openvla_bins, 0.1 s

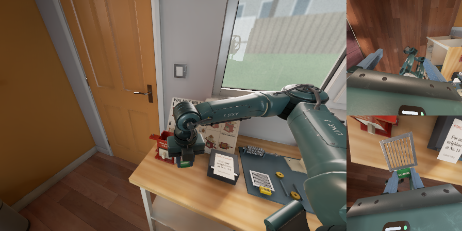R 42 171 418, 4 81 58, 100 -9 5, 33. L -523 83 1, 0 88 48, 63 -37 68, 110. Base. Head -21 29. Camera 500, 0 -88 -48

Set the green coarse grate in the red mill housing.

111 130 135 132 148 141 64 128 128 128 128 128 128 255 128 128 128 128 128
